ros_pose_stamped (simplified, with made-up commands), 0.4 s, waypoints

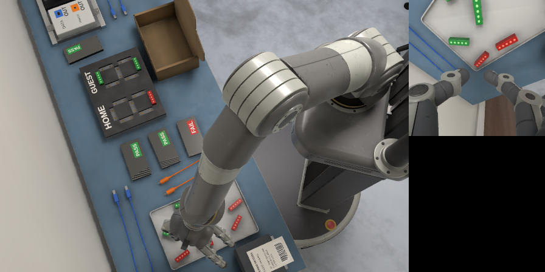R 362 422 130, 12 22 -97, -99 11 -10, 21, tips 0 -24 176, 30 124 157, 0 21 178, -30 119 162. Camera 285 505 1365, 8 -30 -95, -97 -25 0
pose: {position: {x: 0.3619, y: 0.4216, z: 0.1303}, orientation: {x: -0.667, y: 0.734, z: 0.043, w: 0.120}}
gripper: {position: 0.0213}
thumb: {thumb_x: 0.0000, thumb_y: -0.0237, thumb_z: 0.1758}
index: {index_x: 0.0303, index_y: 0.1242, index_z: 0.1570}
middle: {middle_x: 0.0000, middle_y: 0.0209, middle_z: 0.1781}
ring: {ring_x: -0.0303, ring_y: 0.1189, ring_z: 0.1620}

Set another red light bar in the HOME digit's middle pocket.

pose: {position: {x: 0.3512, y: 0.4069, z: 0.1289}, orientation: {x: -0.372, y: 0.921, z: 0.093, w: 0.061}}
gripper: {position: 0.0211}
thumb: {thumb_x: 0.0000, thumb_y: -0.0232, thumb_z: 0.1757}
index: {index_x: 0.0303, index_y: 0.1239, index_z: 0.1572}
middle: {middle_x: 0.0000, middle_y: 0.0205, middle_z: 0.1780}
ring: {ring_x: -0.0303, ring_y: 0.1245, ring_z: 0.1564}
